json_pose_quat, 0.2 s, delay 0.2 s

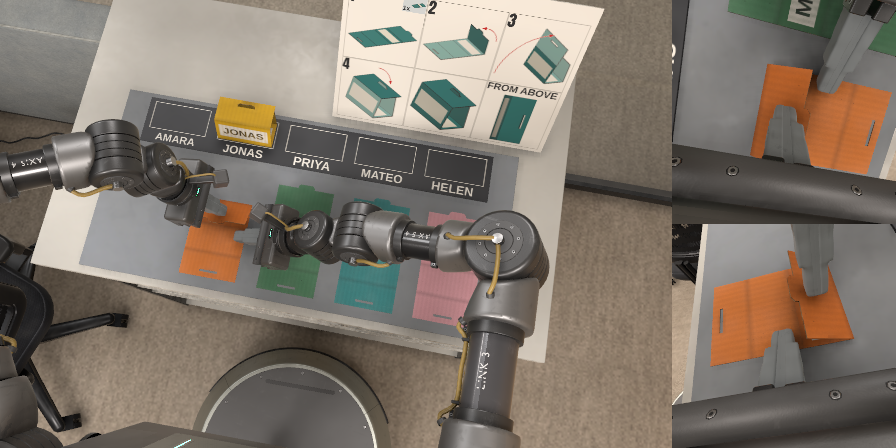R 461 123 801, 1 77 -63, 100 -2 0, 0. L 503 173 821, 0 -34 -94, -100 2 -1, 0. Base. Camera 269 -106 1879, 22 5 -97, 17 -99 -1
{"right": {"position": [0.461, 0.123, 0.801], "rotation": [0.301, -0.644, -0.634, -0.305], "gripper": 0.000}, "left": {"position": [0.503, 0.173, 0.821], "rotation": [0.122, 0.689, -0.704, 0.123], "gripper": 0.000}, "base": [0.000, 0.000, 0.000]}

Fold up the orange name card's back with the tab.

{"right": {"position": [0.462, 0.123, 0.796], "rotation": [0.297, -0.647, -0.635, -0.301]}, "left": {"position": [0.497, 0.173, 0.813], "rotation": [0.124, 0.689, -0.704, 0.122]}}
